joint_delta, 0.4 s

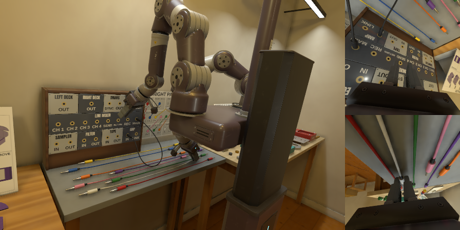R joints -45 58 41 91 126 -33 12, 254 -136 29, -1 -64 -77, 100 -1 0, 12. L joints -6 13 34 130 32 -37 -3, 416 224 248, 59 26 -76, -41 91 0, 22. Torso joints 826. Base. Camera -372 647 456, 72 -66 -21, -65 -75 12

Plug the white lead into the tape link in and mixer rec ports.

R598322566636361494552488 B500500500
